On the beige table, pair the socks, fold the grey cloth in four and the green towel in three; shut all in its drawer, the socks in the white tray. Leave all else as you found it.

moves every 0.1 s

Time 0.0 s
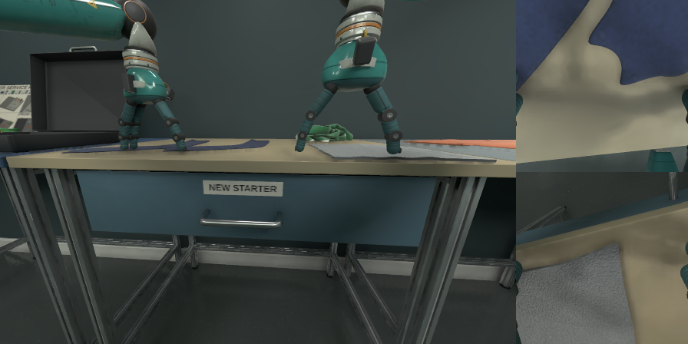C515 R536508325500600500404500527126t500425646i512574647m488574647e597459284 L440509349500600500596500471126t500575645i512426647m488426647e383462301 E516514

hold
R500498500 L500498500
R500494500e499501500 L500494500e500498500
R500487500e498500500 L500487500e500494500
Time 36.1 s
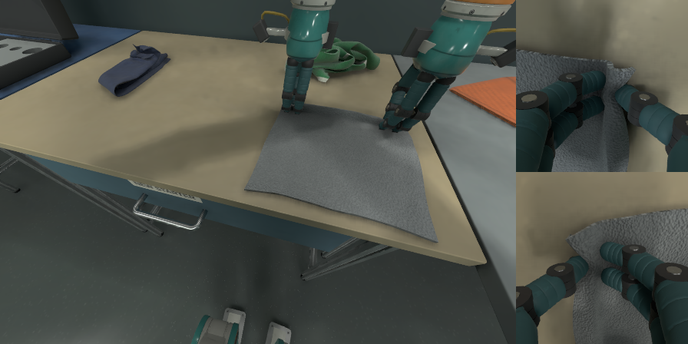C554 R561552315498600494471493404009t500480647i512506648m488506647e601481257 L518551329499600495528505596007t500520646i512495647m488495647e449484304 E515554

R499494495t500514495i500491496m500491496 L497499494t500498499i500505500m500499500
R498485491t500521491i500486493m500485494 L496490489t500493498i500503499m500504499
R497478490t500523488i500483491m500482491 L496481488t500484494i500508495m500511496
R497479489e508486496 L497479489500500500500t500477490i500515491m500517492
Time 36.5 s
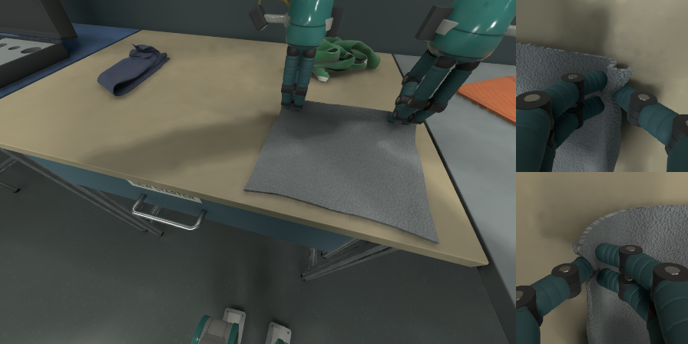C554 R560545311498600494471494404000t500486645i512503646m488502646e604478255 L516545324499600494528506596005t500518646i512496646m488496647e446483305 E515554

R499488493500500500500 L497488493t500476489i500517491m500518491
R500497498t500522489 Li500516492
hold
hold
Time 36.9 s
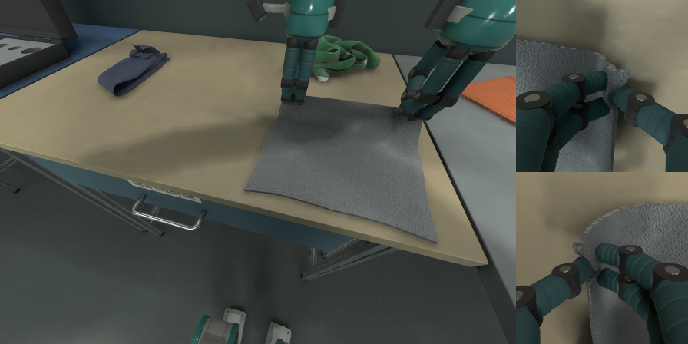C554 R560543310498600494471494404000t500486645i512503646m488502646e605475254 L516543323498600494528506596000t500516645i512497646m488500644e445482306 E515554

hold
hold
R500500498 L500500499
R498495492 L498495493
R496488484501500500500 L496488485501500500500
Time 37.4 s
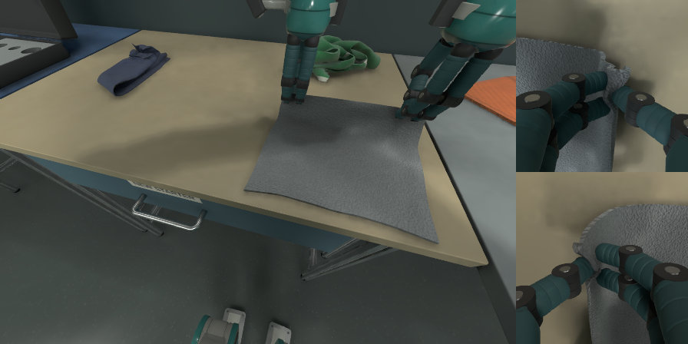C554 R559541308498600494471494404000t500486645i512503646m488502646e606475254 L515542321498600494528506596000t500516645i512497646m488500644e444481306 E515554

R494482476 L493482476
R492480469501500499500 L491479470501500500500
R491485465501500499500 L490485467501500500500
R490493464m500484492 L490494465501500500500
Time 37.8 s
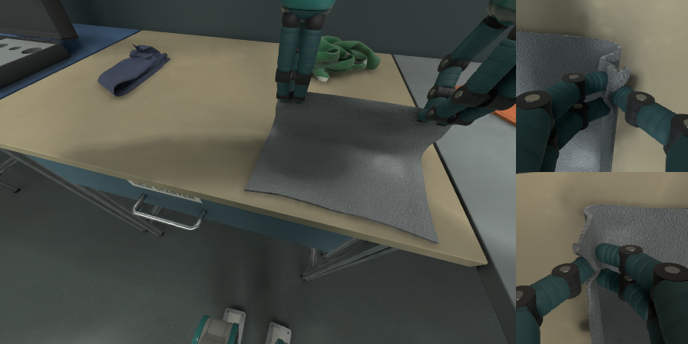C554 R555534295499600497472497404000t500486645i512503646m488502646e612471248 L512534308499600497529503596000t500516645i512497646m488500644e438479307 E515554

R491504465501500500500 L491504465501500500500
R491513468 L490512467501500500500
R492518470500500500500 L491518470
R493519473501500499500 L492519473500499500500
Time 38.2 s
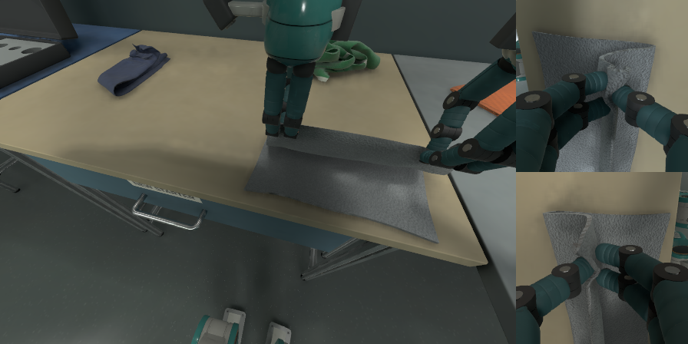C554 R551539281499600499471499404000t500486645i512503646m488502646e615474243 L508539295500600499529501596000t500516645i512497646m488501644e434483306 E515554

R494518479 L494518479501500500500
R495517484 L496517484
R497516488 L497516488500500500500
R498515489i500485492 L497515490i500515492m500512494
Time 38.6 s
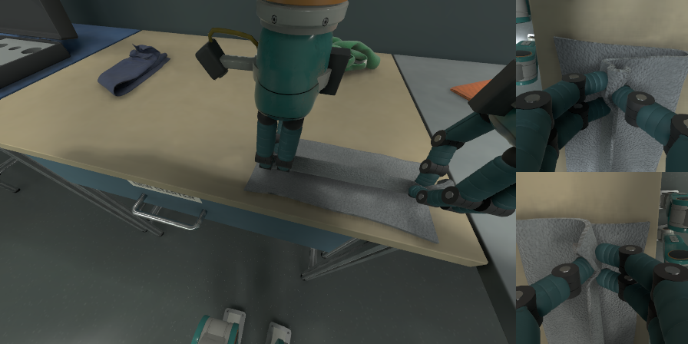C554 R549546274500600499471499404000t500486645i512503646m488502646e616479241 L506546288500600500528500596000t500516645i512497646m488501644e432489304 E515554

R498509492t500514493i500494496m500494496 L497509493t500486493i500506495m500503497
R499503495t500498498i500511500m500511500 L498503495t500500498i500489500m500486501
R500500497t500488500i500517500m500517500 L499500497t500511500i500482500m500476502
R500500497t500485501i500521501m500524501 L499500497t500513501i500479501m500478502
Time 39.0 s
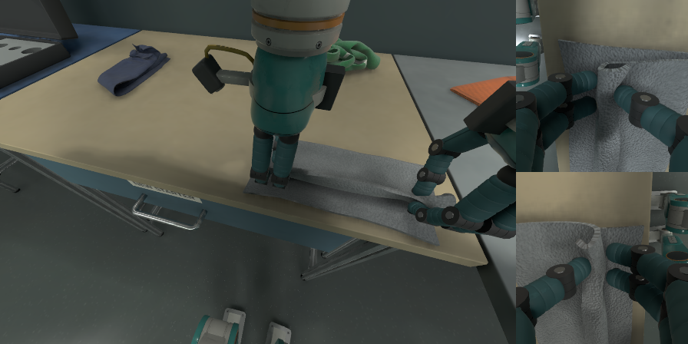C554 R549548272500600499471499404018t500479645i512515646m488514646e616480240 L505548286500600500528500596020t500522645i512485646m488484646e432490303 E515554

R499501497t500488501i500517501 L499500497t500511501i500483501m500482501
R498500496t500495501i500509501m500510501 L499500497t500504501i500491501m500492501
R498500496t500499500m500503500 L499501497t500501500i500497500m500497500
R499500497501500500500i500501500 L499501496
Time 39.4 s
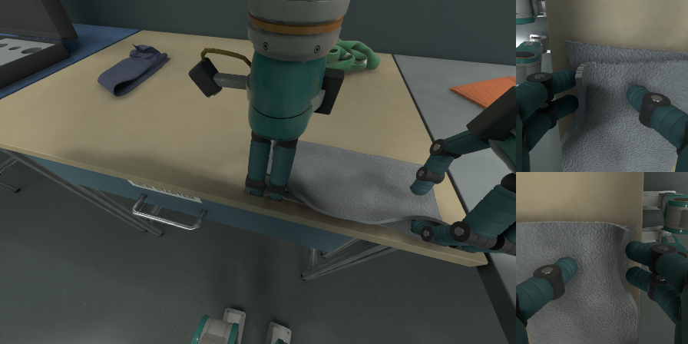C554 R548548271500600500471500404038t500472646i512527647m488527647e616480240 L505548284500600500528500596038t500528646i512473647m488473647e432491303 E515554

R499500497 L500500496
R499500497 L500500497
hold
hold
hold
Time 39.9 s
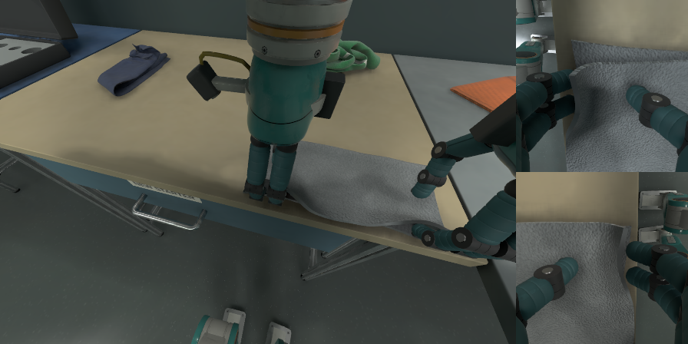C554 R548548270500600500471500404038t500472645i512527647m488527646e616481239 L504548283500600500528500596038t500528645i512473646m488473646e432491303 E515554

R498500492 L497499492
R496500484 L495499483
R495500481 L494500479
R494499481 L495499479
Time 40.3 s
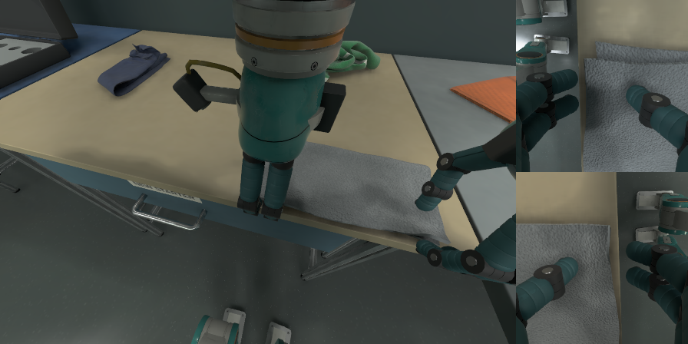C554 R547547265500600500471500404038t500472645i512527647m488527646e617481238 L503548278500600500528500596038t500528645i512473646m488473646e432492302 E515554

R494496481 L495494481500500500500
R496492483 L495488485500501500500t500502500i500498500m500498500
R501484491 L498480494500508499500
R508477500 L500475503501517499500
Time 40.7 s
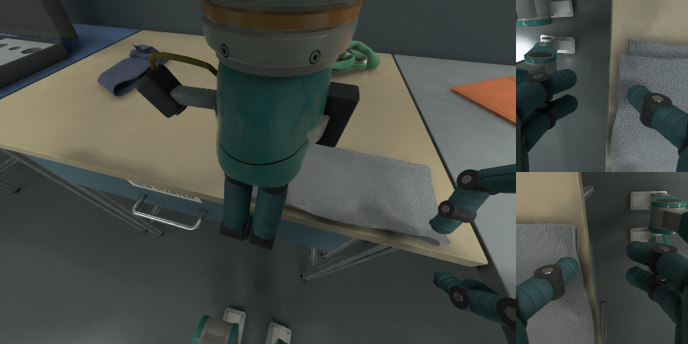C554 R545543258500600500471500404038t500472645i512527647m488527646e617480238 L501543272501600500533500594041t500530645i512472646m488472646e432491303 E515554

R521477510 L501478512501525498500
R533482518 L502485516501531498500
R539485523 L503491517501533497500
R542487524 L503494517501533497500
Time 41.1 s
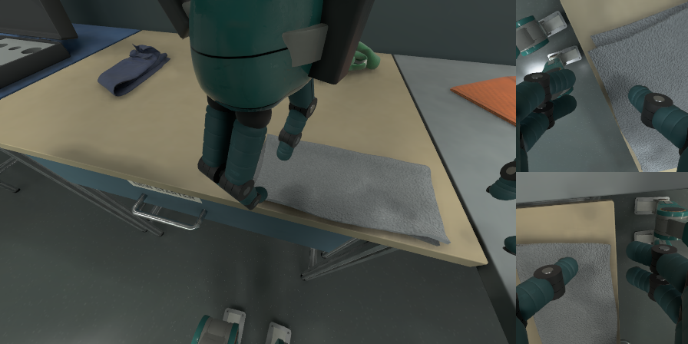C554 R558535265500600500471500404038t500472645i512527647m488527646e624469230 L502535278505600501569496572042t500530645i512471646m488471646e430483306 E515554

R543489525 L502498517501533497500
R542490525 L503499517502533497500
R542489525500500500500 L502500518502533497500
R542489524 L502500518501533497500
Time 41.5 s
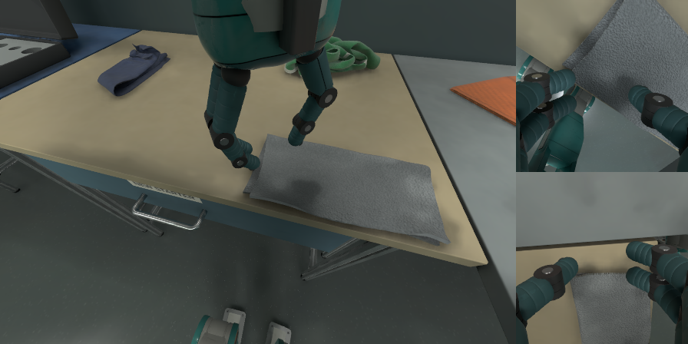C554 R577530275500600500472500404038t500472645i512527647m488527646e628462221 L503535285509600500595491530042t500530645i512471646m488471646e426478306 E515554

R541488524 L502500517501534497500
R538489522 L503500517502532497500
R531490518 L502500515502528497500
R522493513 L502500512501523498500
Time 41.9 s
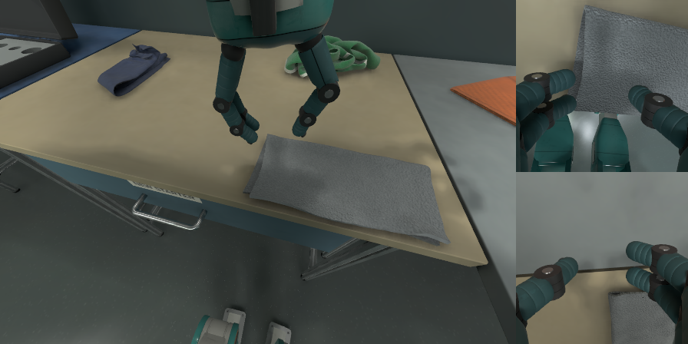C554 R593526285500600500472500404038t500472645i512527647m488527646e628458219 L504535292512599497598487483042t500530645i512471646m488471646e423476307 E515554

R512496507 L501500506500513499500
L500500502
hold
hold
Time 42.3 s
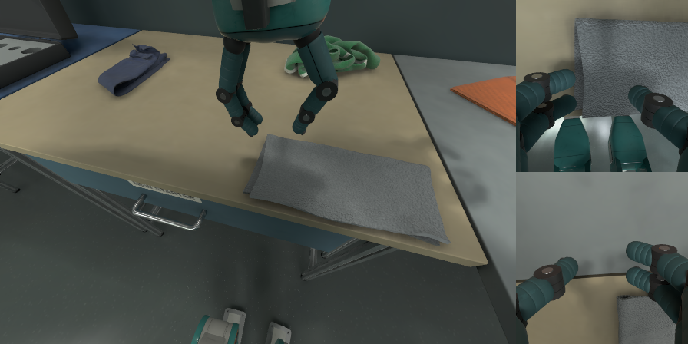C554 R596524286500600500472500404038t500472645i512527647m488527646e628458219 L505534294513599496595486472042t500530645i512471646m488471646e422475307 E515554

L499509500500501500500
L499518500500503500500
L499523499500504500500
L499524500501503499500
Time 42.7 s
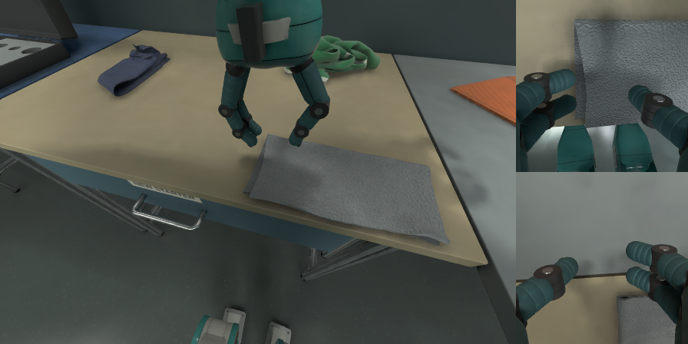C554 R596525286500600500472500404038t500472645i512527647m488527646e628458219 L504541294513599495594486469042t500530645i512471646m488471646e422478306 E515554

L498523500500502500500
L499519500500501500500
L500516500
L500515499t500496500i500504500m500504500
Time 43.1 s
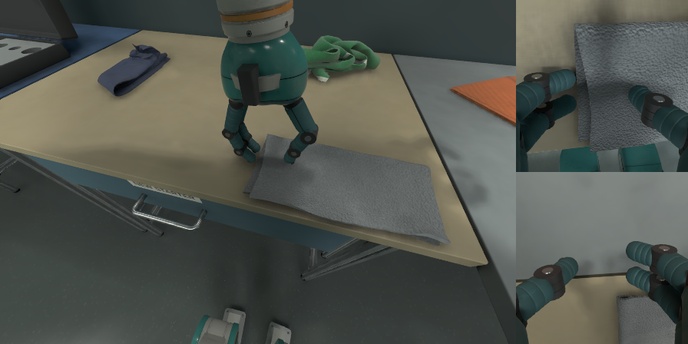C554 R596525286500600500472500404038t500472645i512527647m488527646e628458219 L504550294513599495593486467042t500530645i512471646m488471646e422483304 E515554

L501509499t500495500i500505500m500505500
L502505499t500495500
L503505499t500495500i500504501m500504501
L503505499t500495500i500504501m500504501
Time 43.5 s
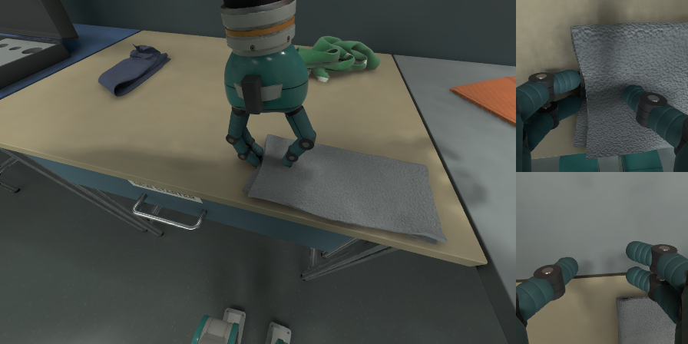C554 R596525286500600500472500404038t500472645i512527647m488527646e628458219 L504551294513599496593487467032t500525645i512476646m488476646e423484304 E515554

L503505498t500495500m500504501
L503505498t500495500i500504501m500504501
L503505498t500495500i500504501m500504501
L503506498t500495500i500504501m500504501
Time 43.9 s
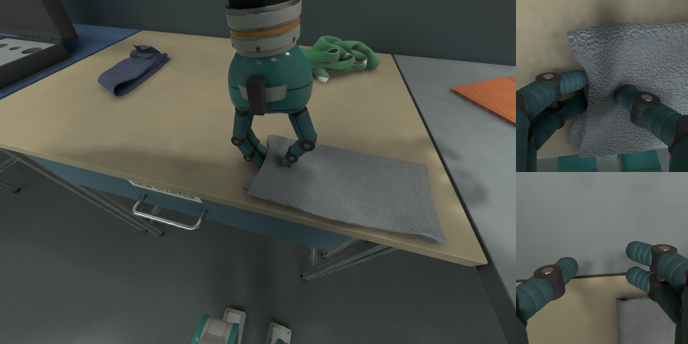C554 R596525286500600500472500404038t500472645i512527647m488527646e628458219 L506551293513599496593487467022t500520646i512480646m488481646e424484305 E515554

L503506498t500495500i500504500m500504500
Lt500495500i500504500m500505500
L502506499t500495500i500504500m500504500
L502506499t500499500i500504501m500504501
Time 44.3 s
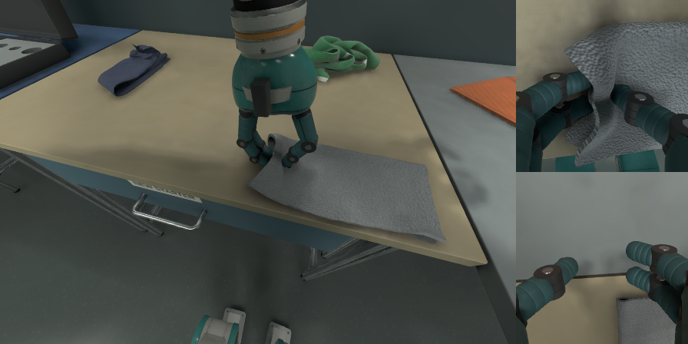C554 R596525286500600500472500404038t500472645i512527647m488527646e628458219 L507551293513599496593486467012t500515645i512485646m488486646e425485305 E515554

L502506499t500501500m500504501
L502506498i500504500m500505500
L503506498i500505500m500505500
L503506498i500505500m500505500
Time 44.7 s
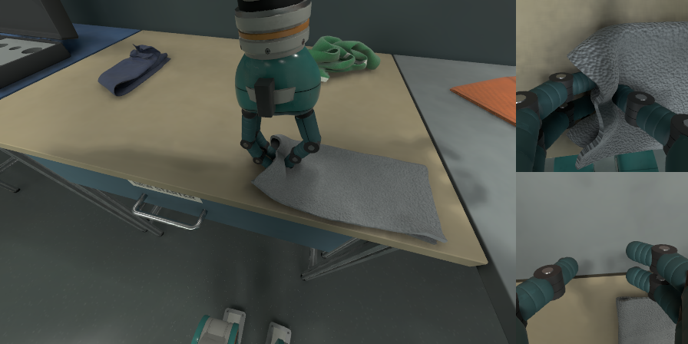C554 R596525286500600500472500404038t500472645i512527647m488527646e628458219 L508551293513599495593486467010t500516645i512489646m488489646e426485305 E515554

L502506498i500505500m500501500
Li500505500
Li500505500
L502505498i500506500
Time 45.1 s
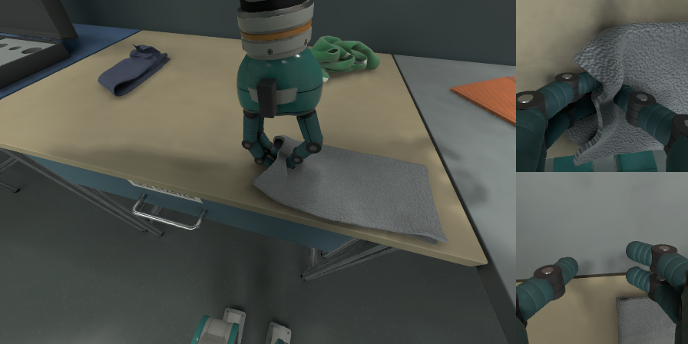C554 R596525286500600500472500404038t500472645i512527647m488527646e628458219 L508551293513599496593486467009t500517645i512493647m488489646e426485305 E515554

L505498497i500506500m500500501
L509489496500501501500i500506499
L511482496t500491497i500508496m500507497
L511480496500500501500t500482493i500513493m500514494
